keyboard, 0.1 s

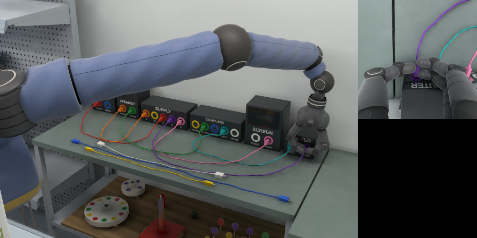R 427 785 1386, -13 99 -1, -89 -11 45, 2, tips 0 -15 159, 15 7 160, -15 12 160. Base. Camera 824, -1 42 91, 100 2 0

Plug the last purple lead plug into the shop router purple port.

> w1 i1 x2
